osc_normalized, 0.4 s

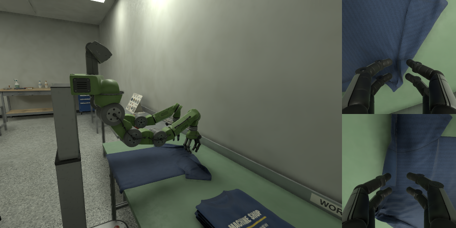R 635 -129 915, 0 0 -100, -100 -1 0, 33, tips 18 -24 146, 18 25 146, -18 25 146, -18 -25 147. L 649 122 915, 0 0 -100, 46 89 0, 29, tips 18 23 146, 18 -22 146, -18 -23 146, -18 23 146. Base. Camera -68 -1086 1435, 47 85 -22, 88 -48 3

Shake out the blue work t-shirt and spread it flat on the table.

[0.082, 0.109, -0.141, -0.006, -0.005, -0.013, 0.87, 0.000, 0.071, -0.021, 0.000, -0.099, -0.029, 0.000, -0.096, -0.029, 0.000, 0.100, -0.029, 0.026, -0.007, -0.149, 0.000, 0.000, 0.000, 0.53, 0.000, 0.025, 0.013, 0.000, -0.061, 0.017, 0.000, -0.052, 0.017, 0.000, 0.063, 0.017, 0.000, 0.000, 0.000]
